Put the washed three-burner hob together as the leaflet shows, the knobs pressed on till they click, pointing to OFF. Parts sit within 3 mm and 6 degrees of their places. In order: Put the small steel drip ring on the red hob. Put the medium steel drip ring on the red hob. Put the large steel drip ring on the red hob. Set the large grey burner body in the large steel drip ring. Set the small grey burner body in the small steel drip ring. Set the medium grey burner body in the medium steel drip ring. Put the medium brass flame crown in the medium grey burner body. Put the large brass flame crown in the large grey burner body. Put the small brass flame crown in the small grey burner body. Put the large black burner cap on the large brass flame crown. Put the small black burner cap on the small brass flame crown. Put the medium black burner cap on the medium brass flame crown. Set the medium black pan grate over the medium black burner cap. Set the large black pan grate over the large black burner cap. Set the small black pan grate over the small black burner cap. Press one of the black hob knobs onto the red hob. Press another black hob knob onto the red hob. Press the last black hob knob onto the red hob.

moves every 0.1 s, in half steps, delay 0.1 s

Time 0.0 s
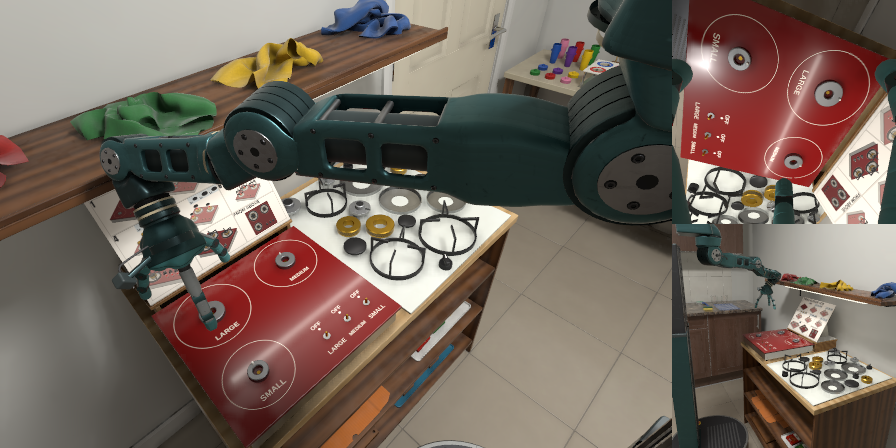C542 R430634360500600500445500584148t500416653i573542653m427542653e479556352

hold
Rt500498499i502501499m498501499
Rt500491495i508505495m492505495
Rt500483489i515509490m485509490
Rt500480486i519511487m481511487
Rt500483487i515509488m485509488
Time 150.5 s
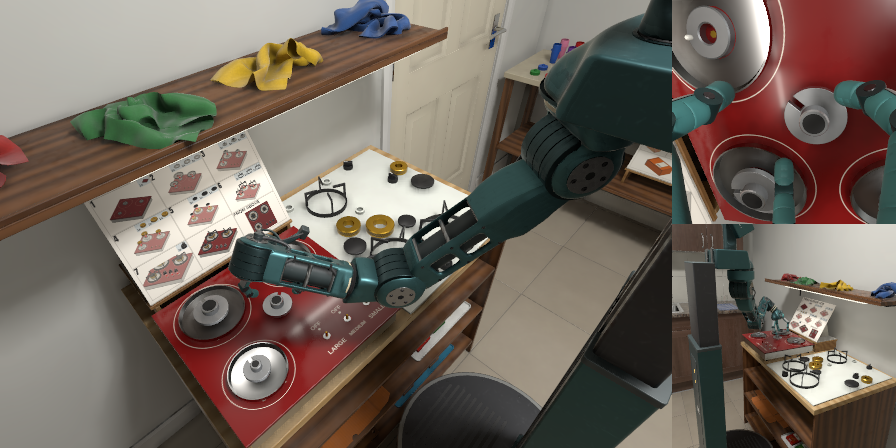C542 R455673396498597525504525403088t500448653i545526652m455526653e519644370

hold
hold
R499504493502500499500
R497508487
R498520488
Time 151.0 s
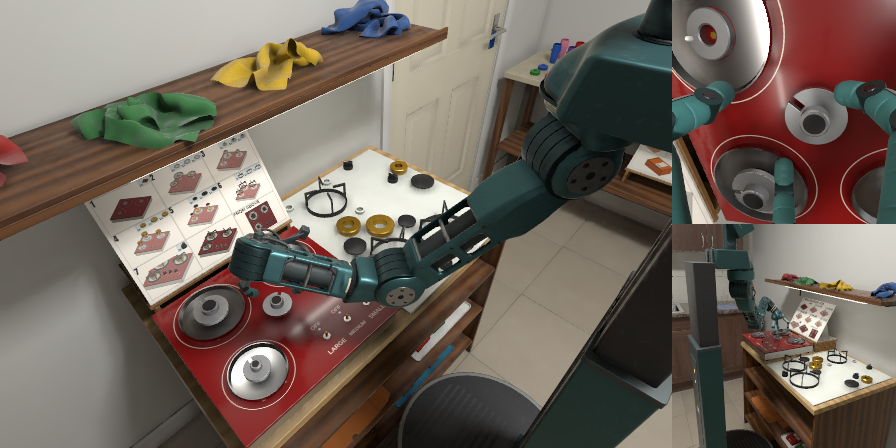C542 R455673395499597526504526403088t500448653i545526652m455526653e519644369

R498532494
R500540500
R500538500
R500530500
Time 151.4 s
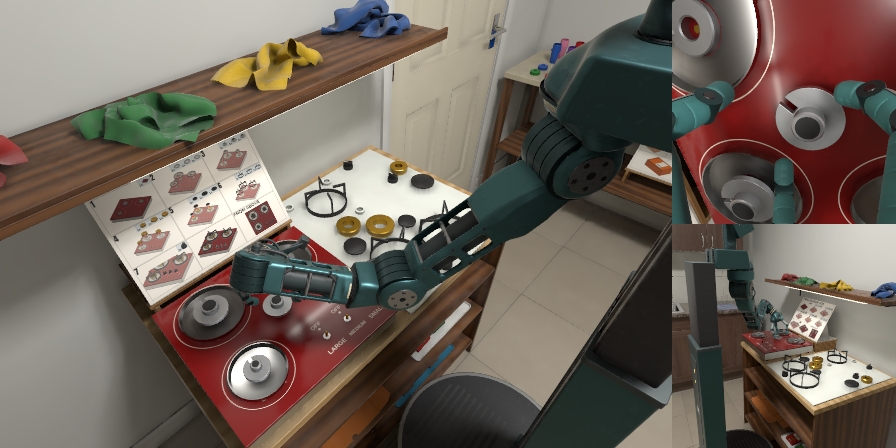C542 R455680394499597526504526404088t500448653i545526652m455526653e520645369

R500520500
R500510500
R500504500
R500502500
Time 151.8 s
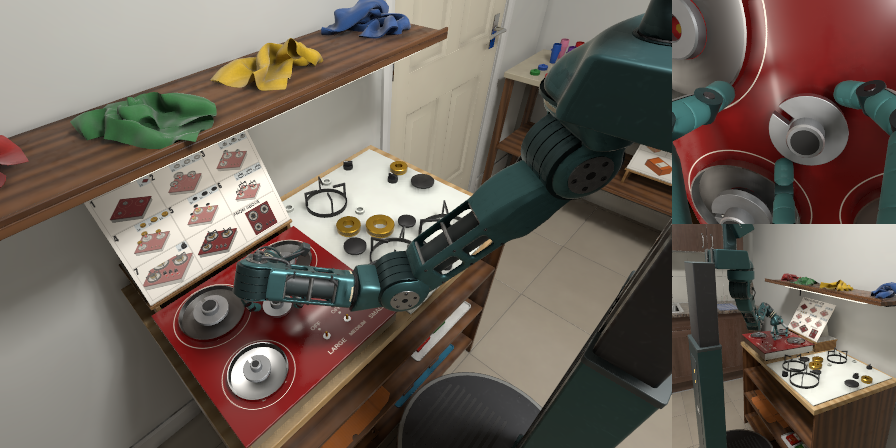C542 R455684394499597526504526403088t500448653i545526652m455526653e521645369

hold
hold
hold
Rt500506500i495497500m505497500
R500502500t500511500i490494500m509495500
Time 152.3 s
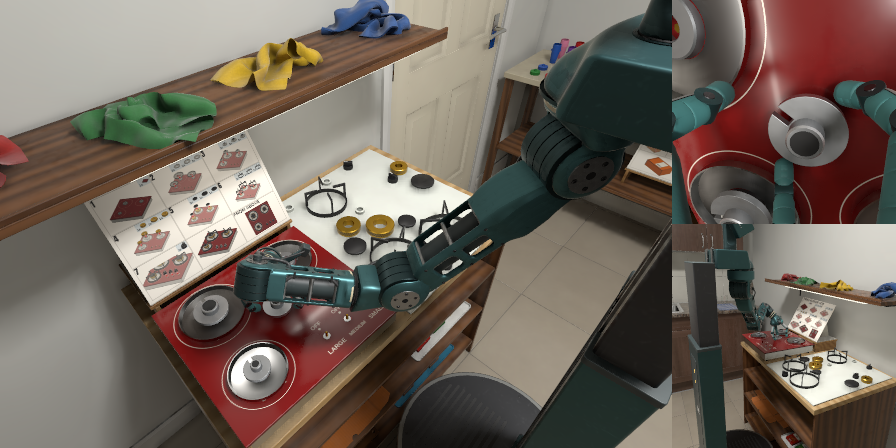C542 R455684394499597526504526403083t500451653i543525652m456525653e521645369

Rt500512500i490494500m510494500
Rt500507500i494496500
Rt500500499i496498499m504498499
Rt500502498i491495498m510494497
Rt500507498i485491497m516491496
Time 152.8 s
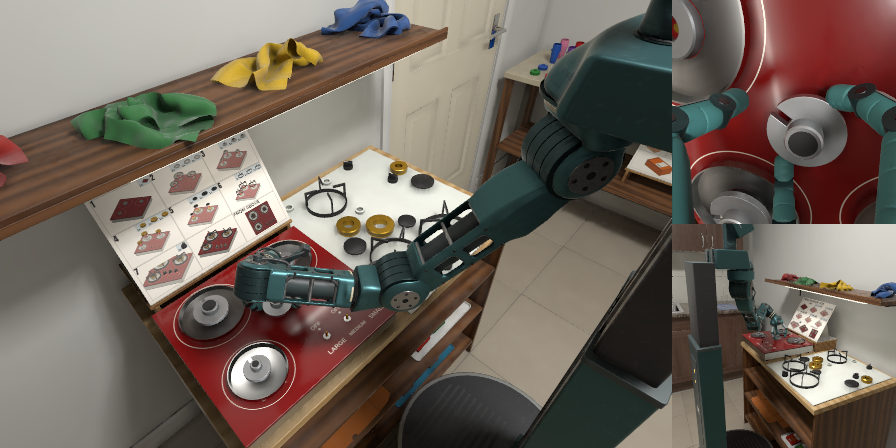C542 R455684394499597526504526403073t500459652i540523652m460523653e521645369

Rt500508498i485491496
R501498502
Ri485491497
hold
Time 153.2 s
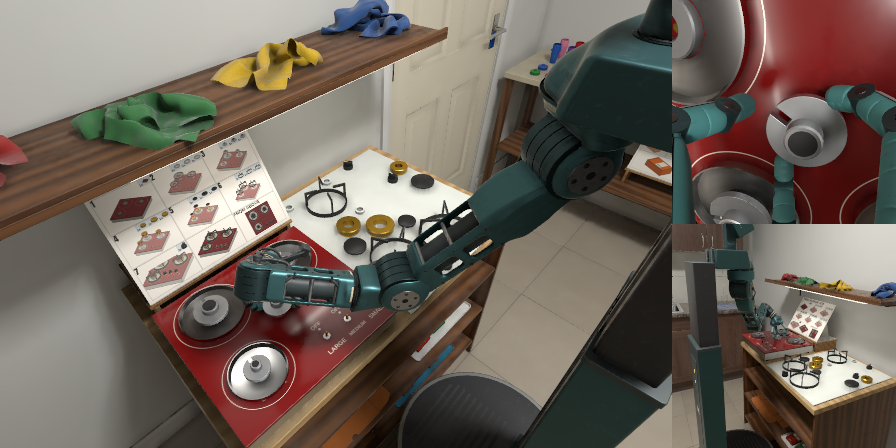C542 R455684394499597526504526403066t500466650i539523652m461523652e521646369

R501498502
R501484502
R501470502500498500500
R499458508499492498500
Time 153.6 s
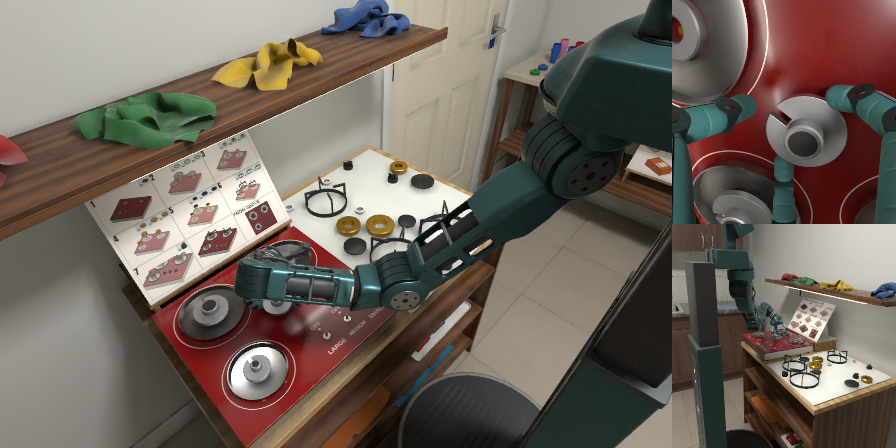C542 R455681395499597526505526404066t500467650i539523652m461523652e521645369

R500456518495486497500
R498466533491476495500
R497482544489470493500
R498496548489466493500
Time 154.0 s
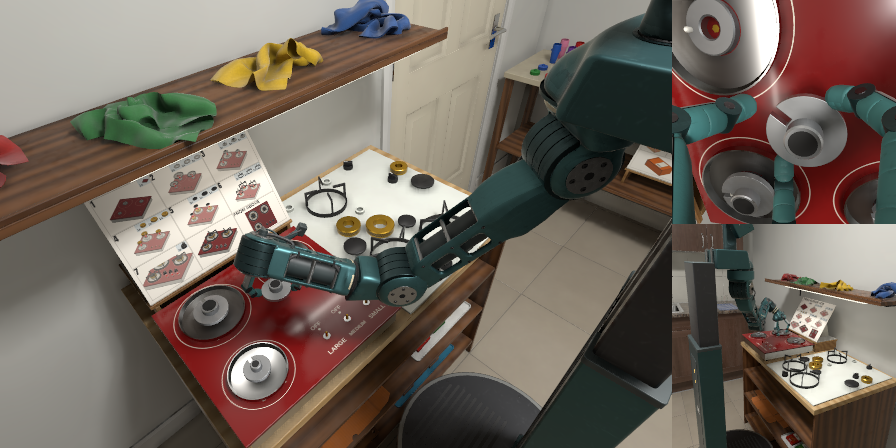C542 R455675400499598520520520404066t500467650i539523652m461523652e521646373

R497500549490464498500
R498500551493462501500
R498496554496462501500
R498492557500464503500
